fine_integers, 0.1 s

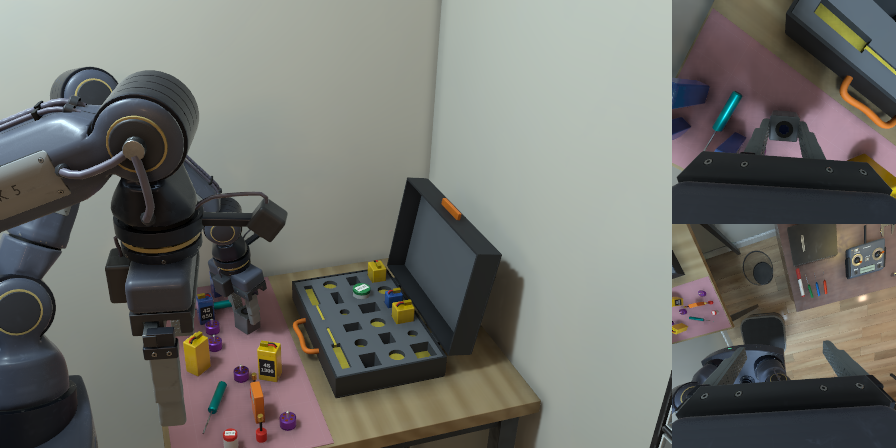R 366 -253 1255, 0 0 -100, 0 -100 0, 110. L 409 410 840, 13 11 -99, 64 -77 0, 40. Base. Camera 444 -771 1669, 10 87 -47, 99 -12 0
36576,-25331,125512,-31411,-2,19,11000,40907,41046,83997,-28861,-10513,-2500,3963,0,0,0

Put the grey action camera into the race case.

36605,-25339,125486,-31406,-1,10,11000,40900,41085,84001,-28863,-10510,-2512,3082,1,0,-1
